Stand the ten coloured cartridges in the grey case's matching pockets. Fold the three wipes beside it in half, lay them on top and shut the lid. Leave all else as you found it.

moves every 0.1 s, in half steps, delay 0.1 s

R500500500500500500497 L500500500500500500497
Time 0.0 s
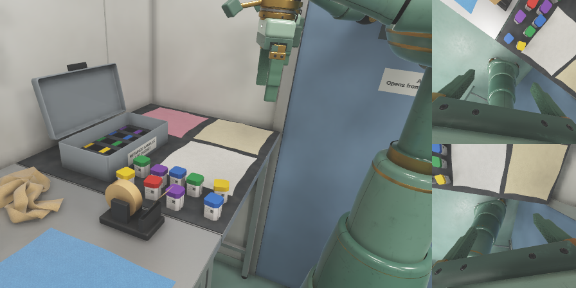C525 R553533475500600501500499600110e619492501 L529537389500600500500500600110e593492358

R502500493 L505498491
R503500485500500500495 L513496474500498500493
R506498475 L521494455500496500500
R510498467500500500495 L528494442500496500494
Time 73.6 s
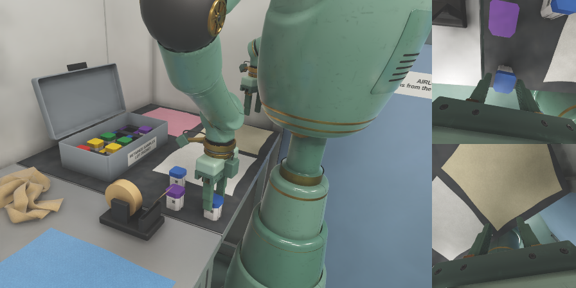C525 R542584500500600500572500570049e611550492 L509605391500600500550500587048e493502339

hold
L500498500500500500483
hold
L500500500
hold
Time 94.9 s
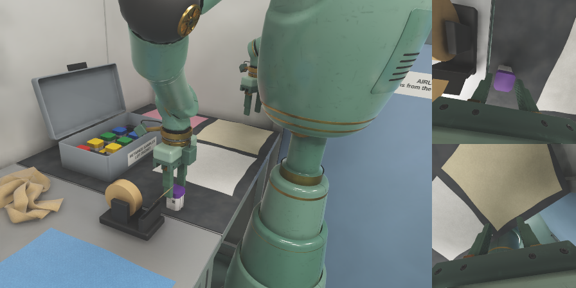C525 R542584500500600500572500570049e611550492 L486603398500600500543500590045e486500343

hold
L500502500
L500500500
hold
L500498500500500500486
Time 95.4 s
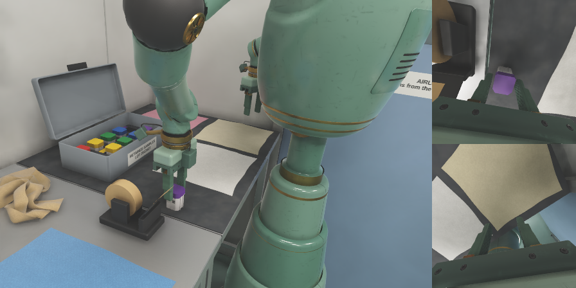C525 R542584500500600500572500570049e611550492 L486605398500600500543500590045e487503343

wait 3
L500500500500500500494
hold
hold
L500480500
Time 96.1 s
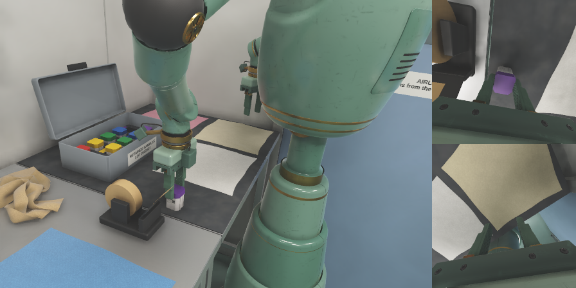C525 R542584500500600500572500570049e611550492 L485605398500600500543500590035e487502343

L500460500
L500442500
L497432505
L487434526
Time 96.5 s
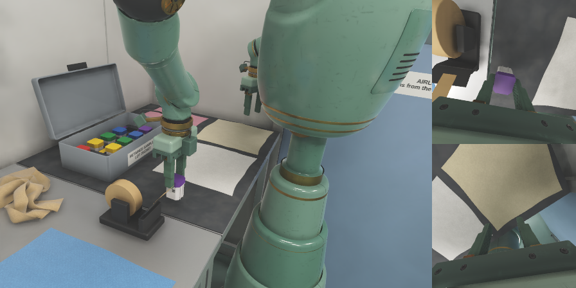C525 R542584500500600500572500570049e611550492 L485595398499600500543500590035e482495343

L473444547499498498500
L464462564
L460480572500498500500
L460490578
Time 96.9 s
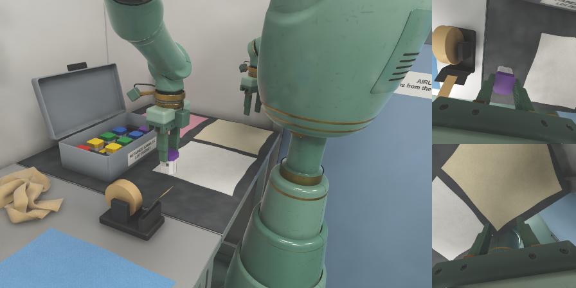C525 R542584500500600500572500570049e611550492 L479585409500600500542500591035e476491347

L458492579
L457490580
L458490579500498500500
L458490579
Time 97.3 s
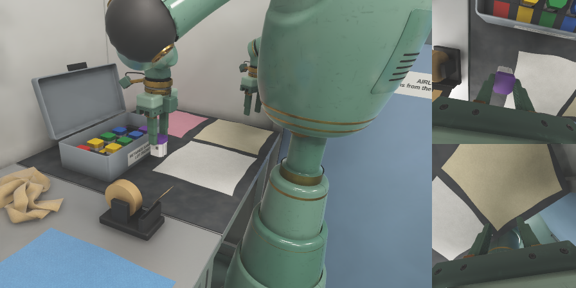C525 R542584500500600500572500570049e611550492 L470583426500600500542500591035e478509355

L458490576501498502500
L458490576
L458490576501498502500e488538576
L458490579e489532580
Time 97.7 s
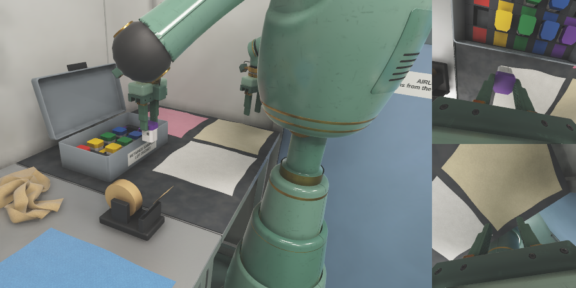C525 R542584500500600500572500570049e611550492 L462581441500600500540500592035e475520370

L457490578501498502500e486524582
L458490576500498500500e486516582
L458490576
L457490578501498502500
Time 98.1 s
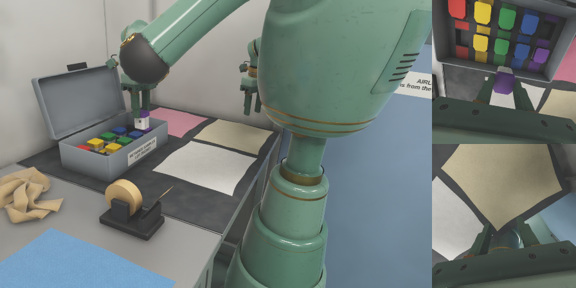C525 R542584500500600500572500570049e611550492 L451579460501600500539500592035e472525389

L458490576
L458490576501496502500
L459492574
L462492568
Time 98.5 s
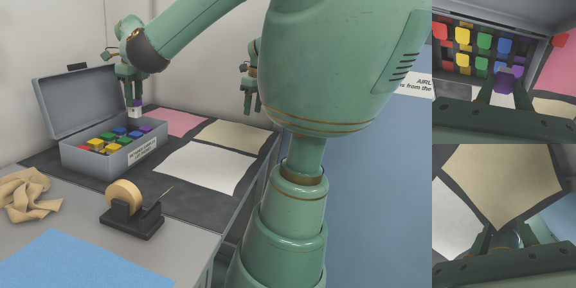C525 R542584500500600500572500570049e611550492 L442577477501600499537500593035e469525408

L468492559
L475494545
L480496533501498502500
L490498516
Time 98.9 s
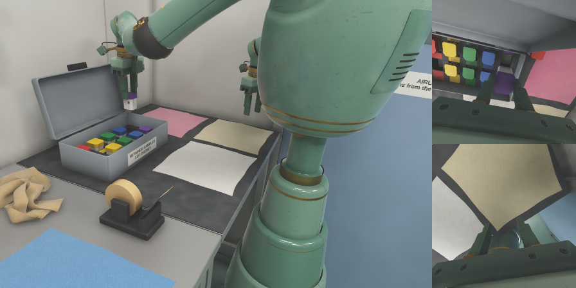C525 R542584500500600500572500570049e611550492 L435576489501600500537500593035e469520424

hold
hold
hold
hold
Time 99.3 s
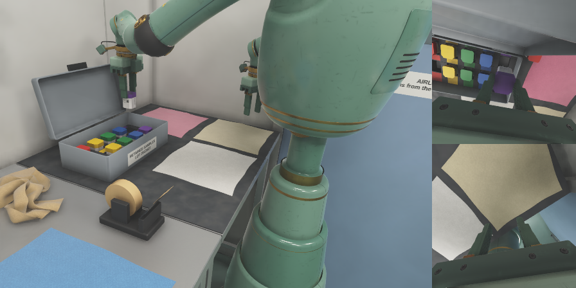C525 R542584500500600500572500570049e611550492 L435576490501600500536500593035e469519427

hold
R500504500 L499504498
R502516499e500516500 L499518498e504522502
R502534499e500534500 L500534500e505544503
R501548502e501544502 L503548500e504552502
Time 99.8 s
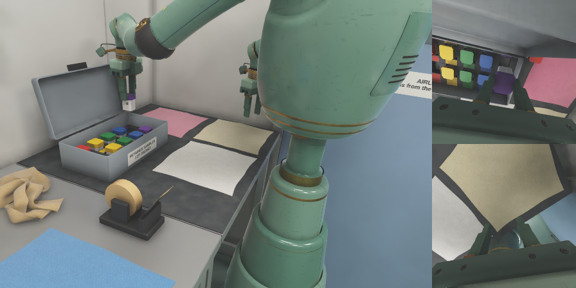C525 R542587500500600500572500570049e611551493 L434579490501600500536500593035e469520427

R498552501e503542508 L501552502e502548503
R500546500e502540506 L500546500e501546502
R502538499e500540500 L500538500e499546498
R502532499e498542497 L500532500e498544497
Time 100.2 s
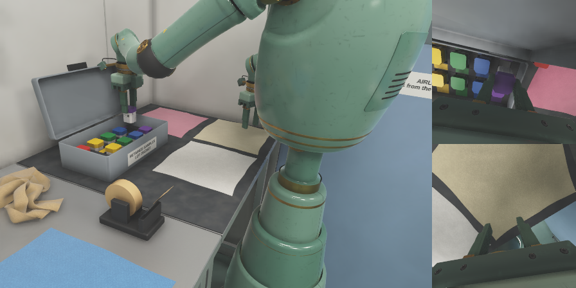C525 R542597500500600500572500570049e611560494 L434588490501600500536500593035e470531428

R500524500e494540489 L500524497e495542497
Re495522491 L500508500e498522497
Le500504500
R502498499
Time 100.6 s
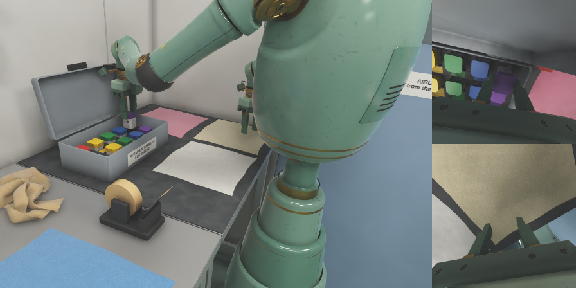C525 R541601500500600500572500569049e611568492 L434593490500600500536500593035e469540427

hold
hold
hold
L502504499
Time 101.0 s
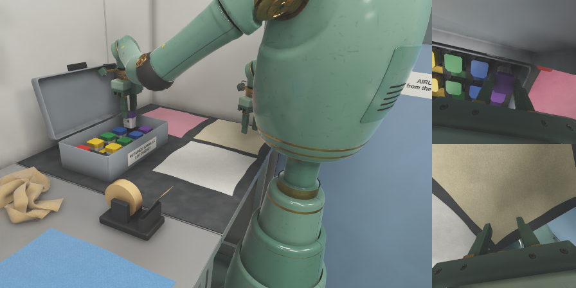C525 R542601500500600500572500570049e611567492 L434593490501600500536500593035e469539427

L503506500
L501508502
L501510502
L500512500500502500500
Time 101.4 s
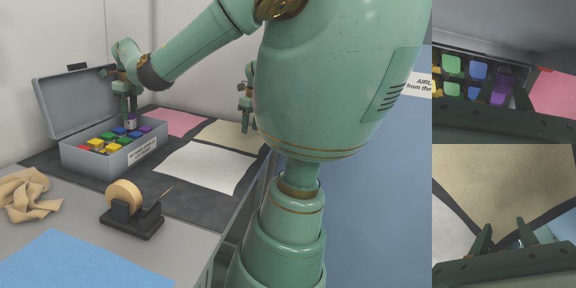C525 R542601500500600500572500570049e611567492 L435595491501600500536500593035e470539427

L502512499
L502510499
L500510500
L500510500
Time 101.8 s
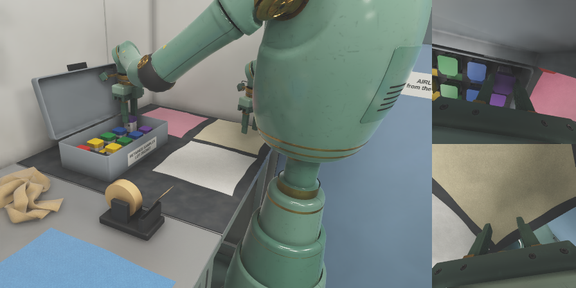C525 R542601500500600500572500570049e611567492 L435598490501600500537500593035e470540428

L500510500
L502510499
L500510500
L500510500
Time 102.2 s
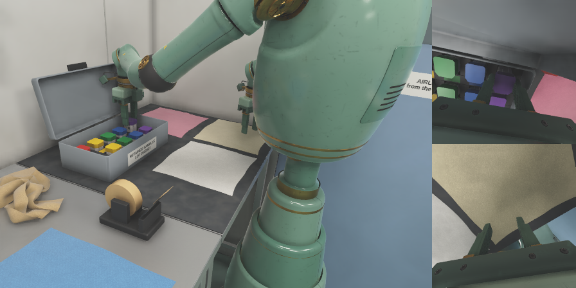C525 R542601500500600500572500570049e611567492 L435600490501600500537500593035e471540428

L500508500
L503510500
L503510500
L500510500
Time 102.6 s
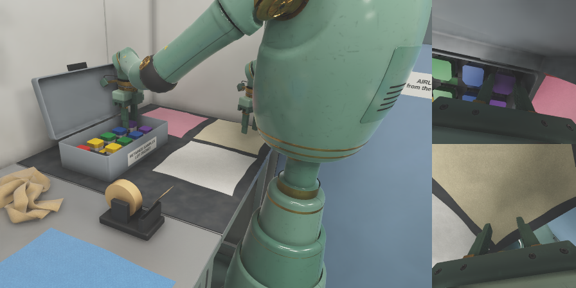C525 R542601500500600500572500570049e611567492 L435602491501600500537500593035e471540429

L500508500
L500504500
hold
hold
L500500497500500500510
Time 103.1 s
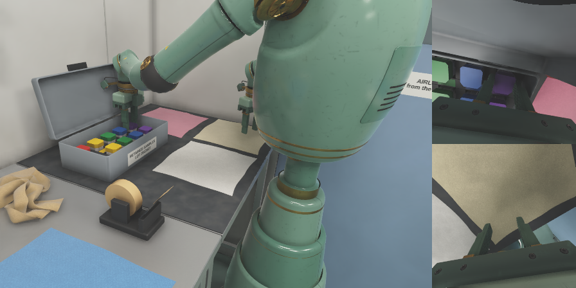C525 R542601500500600500572500570049e611567492 L435604491501600500537500593035e472541429

L500500497500500500506
L500500500
hold
hold
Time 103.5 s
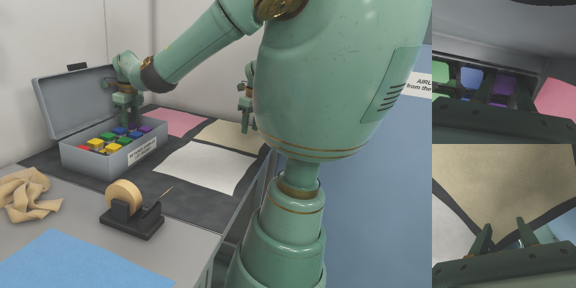C525 R542601500500600500572500570049e611567492 L435604490501600500537500593041e472541429

hold
L500484500
L500468500
L500454500
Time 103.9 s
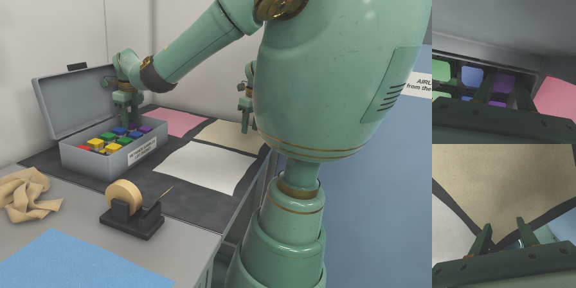C525 R542601500500600500572500570049e611567492 L435602491501600500537500593041e471541429

L501446502
L500446510501500504500
L499452521503500510503
L500470533505500516500
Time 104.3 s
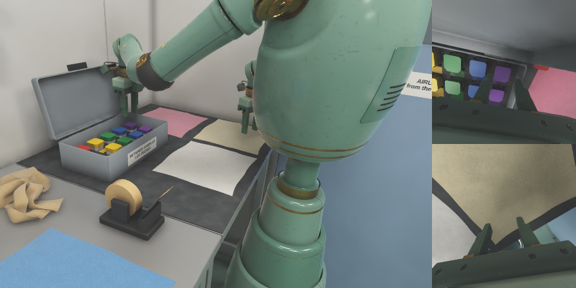C525 R542601500500600500572500570049e611567492 L434591492498600501537500593043e470539428

L499486541509500521500
L497494548510500525500
L497496551511500527500
L497496551511502527500
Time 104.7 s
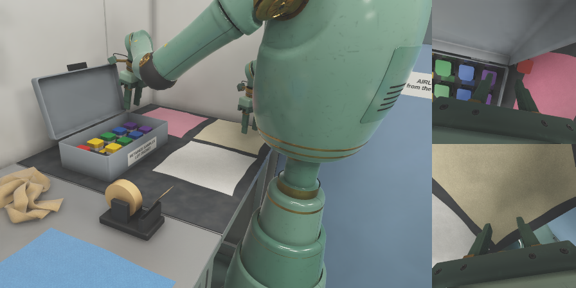C525 R542601500500600500572500570049e611567492 L434588502481598507537500593044e471539430

L497500548510502525503
L496508544511500524500
L494516538509500521500
L493532526506500513500
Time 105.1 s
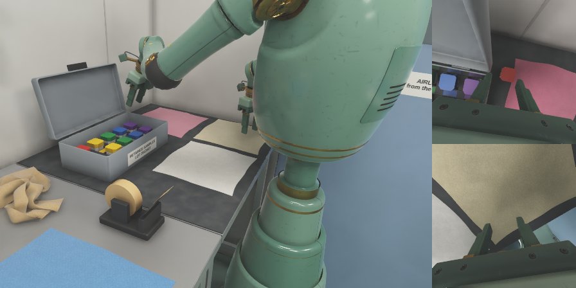C525 R542601500500600500572500570049e611567492 L433589511464592514537500593047e473540434

L490542516
L492540506
L494528502
L497516500
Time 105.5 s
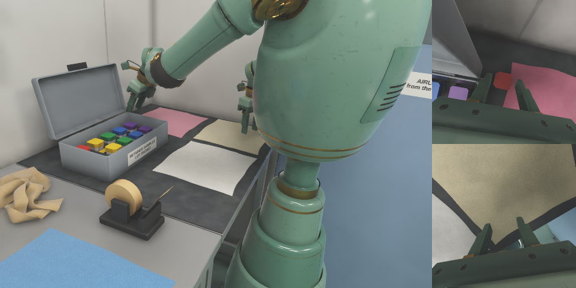C525 R542601500500600500572500570049e611567492 L431597515460591515537500593047e475540438

hold
hold
hold
L500500500
L500504500
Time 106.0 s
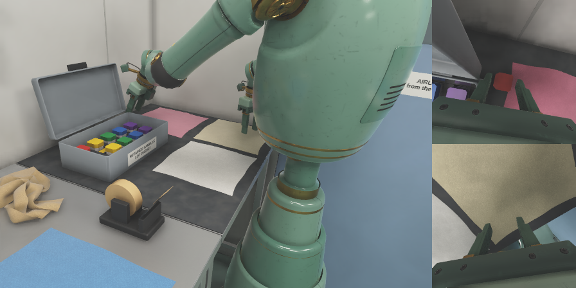C525 R542601500500600500572500570049e611567492 L431598515460590516537500593047e476540438

L501508502
L501512502
L500510500502502499500
L502510499
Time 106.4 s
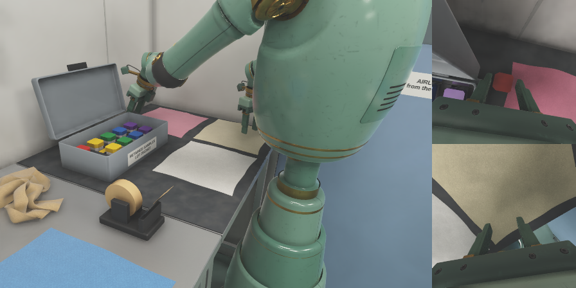C525 R542601500500600500572500570049e611567492 L431600515461591516538500593047e476540439

L502510499
L500510500
L500510500
L500510500
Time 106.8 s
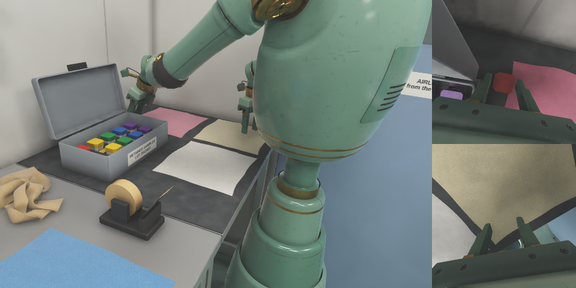C525 R542601500500600500572500570049e611567492 L431602515461591517538499592047e477540439

L502510499
L502510499
L500510500
hold
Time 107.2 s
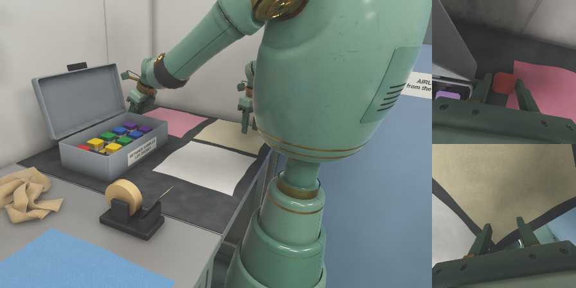C525 R542601500500600500572500570049e611567492 L431605515461591517538499592047e477540440

hold
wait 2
L502500499499500498487
hold
hold
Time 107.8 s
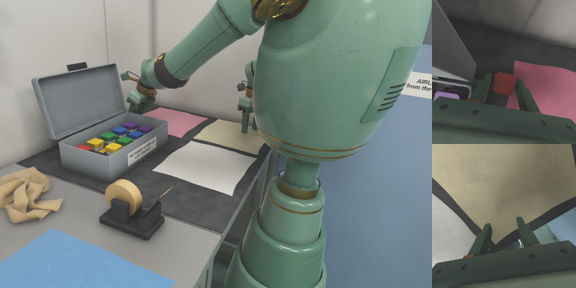C525 R542601500500600500572500570049e611567492 L431605515461591516538500592038e478540440

hold
L500498500501500502495
hold
hold
L502480499
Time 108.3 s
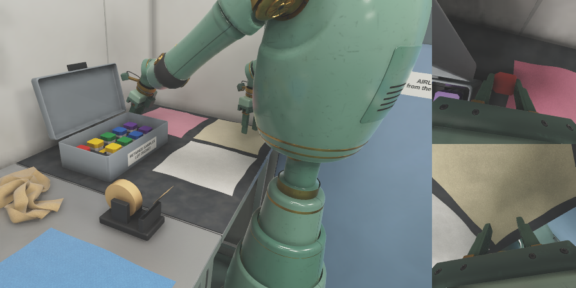C525 R542601500500600500572500570049e611567492 L431605515461591517538500592037e478540440

L502460499
L502442499
L503430498e484490490
L506420495e481488489
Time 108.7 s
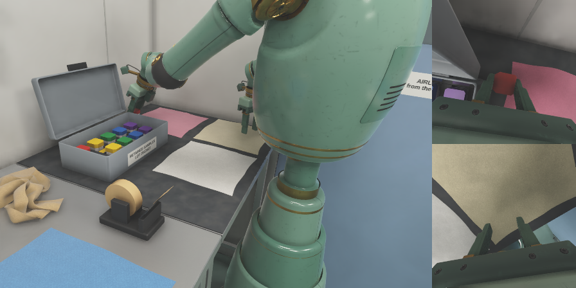C525 R542601500500600500572500570049e611567492 L431598515461591517538499592037e476540438

L510418490499498498500
L522440473499488498500
L531466452497476500500
L540484438498470501500
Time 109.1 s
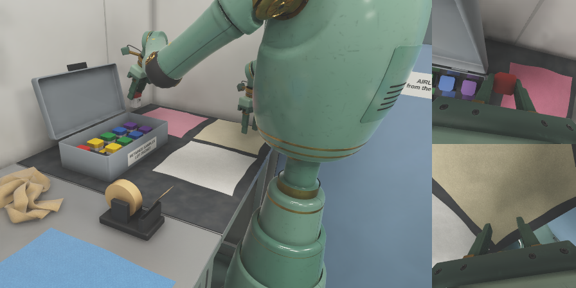C525 R542601500500600500572500570049e611567492 L434582512461591516535499594037e473540434

L541494432498470501500
L532500431497468500500
L517500435497468500500e520528474
L505500442497468500500
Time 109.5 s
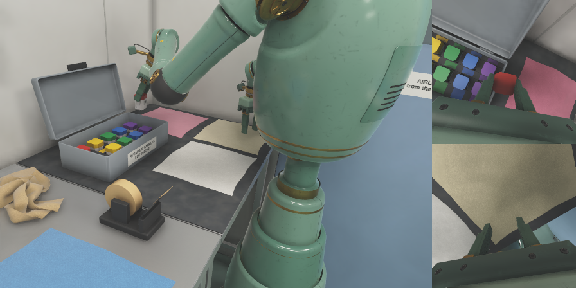C525 R542601500500600500572500570049e611567492 L442580498458591506514500599037e479548426

L498502446499468498500
L493502447500468500500
L489500445498468501500
L488500446497468500500
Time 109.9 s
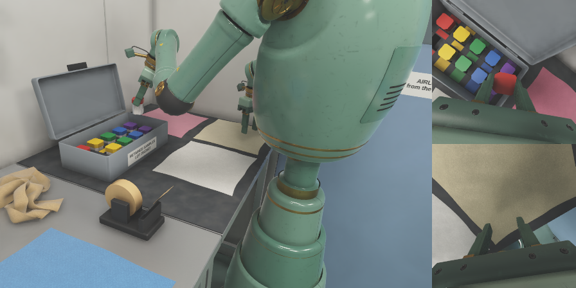C525 R542601500500600500572500569049e611567492 L442580486458591496490500600037e482552422

L486500447499468498500e517512492
L486500447500468500500
L486500447498470501500
L488500446498470501500
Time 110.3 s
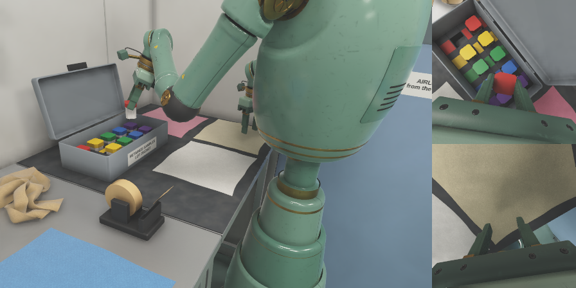C525 R542601500500600500572500570049e611567492 L439580474461591486467500594037e486555420

L489500447498468501500e538516513
L487500449498468501500e542516521
L489500447497470500500e536512520
L489500447500470500500e529508518
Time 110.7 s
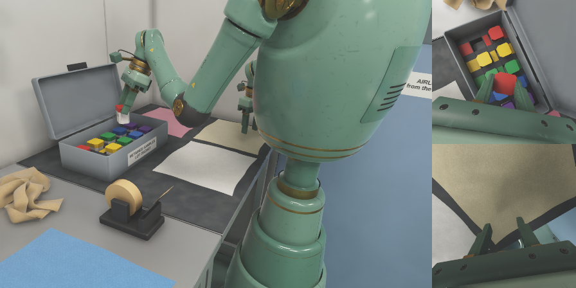C525 R542601500500600500572500570049e611567492 L436580463465591477446500584037e494559421

L489500447500470500500e525504519
L489498447498470501500e519502518
L489498447498468501500e515500519
L489500450498468501500e511498520
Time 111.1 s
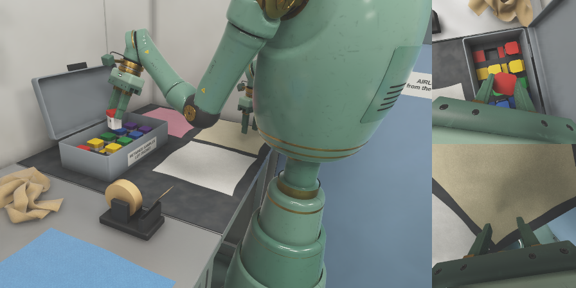C525 R542601500500600500572500570049e611567492 L433580451471591470428500570037e499560425

L489500450497470500500e505496519
L487498449499470498500e502494519
L489500450500470500500e500494516
L491512456498474501500e499498506
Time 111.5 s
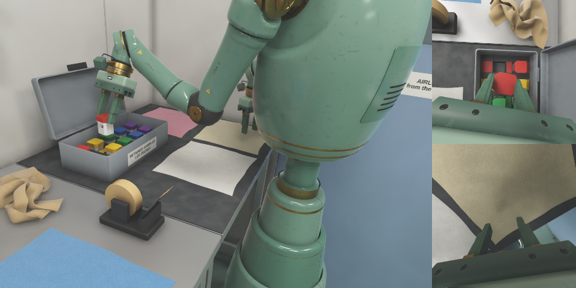C525 R542601500500600500572500570049e611567492 L431580440479591463414501551037e501559429

L493526462498478501500e500502497
L495544478500486500500e507506489
L499556493e508510478
L502552499e507510474
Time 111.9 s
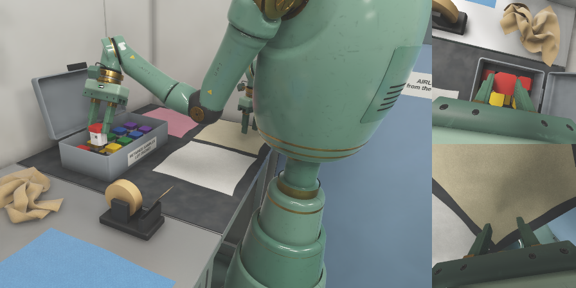C525 R542601500500600500572500570049e611567492 L429586432486591460407501536037e501559429

L500538500
L500520500
hold
hold
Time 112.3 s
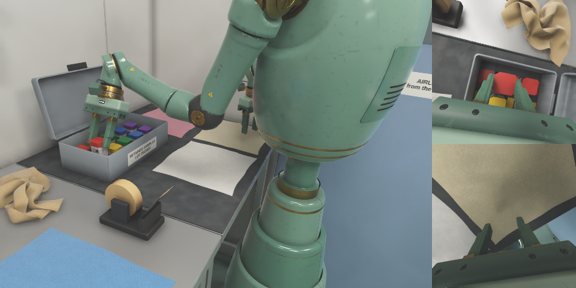C525 R542601500500600500572500570049e611567492 L429594432485590460407501536037e501561425

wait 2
L502500499
L500504497
L500508497
L500510497
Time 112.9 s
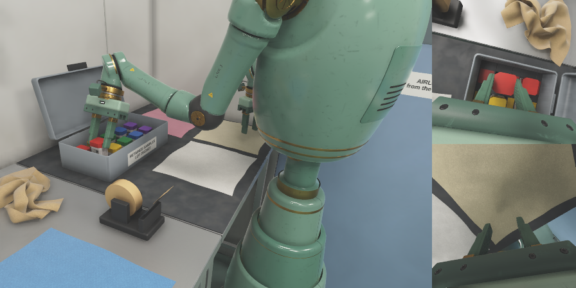C525 R542601500500600500572500570049e611567492 L429595432485591460407501536037e501561424

L500510497
L500510497
L500510500
L500510500
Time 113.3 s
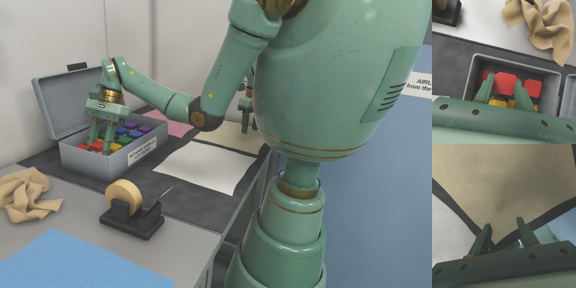C525 R542601500500600500572500570049e611567492 L429597431485590460407501536037e501561423

L500500500
hold
hold
hold
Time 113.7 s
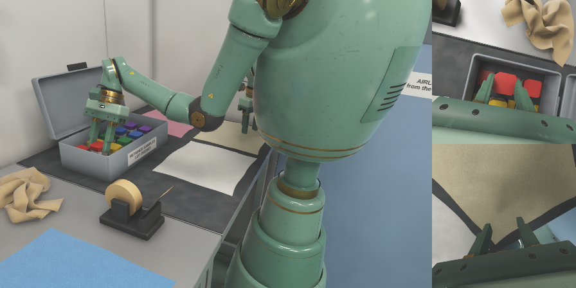C525 R542602500500600500572500570049e611567492 L429597431485590460407501536037e501561423

hold
hold
L502498503
L501498504
